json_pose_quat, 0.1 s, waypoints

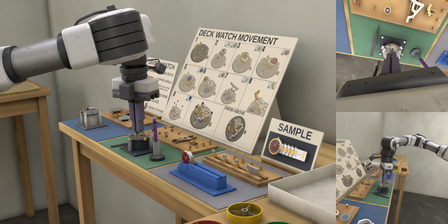R 652 186 906, 0 0 -100, 64 -77 0, 3. Base. Camera 369 -1132 1281, 26 93 -25, 96 -28 -5
{"arm": {"position": [0.652, 0.186, 0.906], "rotation": [0.001, -0.940, -0.342, -0.002], "gripper": 0.003}, "base": [0.000, 0.000, 0.000]}

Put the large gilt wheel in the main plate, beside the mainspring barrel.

{"arm": {"position": [0.652, 0.185, 0.900], "gripper": 0.000}}
